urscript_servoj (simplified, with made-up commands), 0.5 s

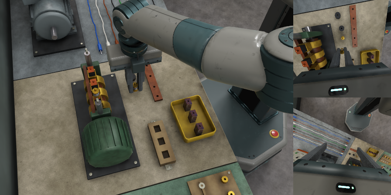R joints 126 64 -80 138 -47 105 -99, 322 -301 399, 0 0 -100, 0 100 0, 128. L joints 96 10 -110 92 -85 70 -25, 585 -28 82, 0 0 -100, -96 28 0, 16. Torso joints 727. Camera 809 380 763, -29 -45 -85, -85 52 2
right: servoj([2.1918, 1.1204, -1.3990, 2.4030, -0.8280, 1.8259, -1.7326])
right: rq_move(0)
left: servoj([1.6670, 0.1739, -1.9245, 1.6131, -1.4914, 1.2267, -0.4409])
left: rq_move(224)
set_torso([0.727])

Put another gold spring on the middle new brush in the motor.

right: servoj([2.1876, 1.1226, -1.4009, 2.4074, -0.8332, 1.8224, -1.7331])
left: servoj([1.7773, 0.1126, -1.8299, 1.3684, -1.3216, 1.3841, -0.6443])
left: rq_move(255)
set_torso([0.729])
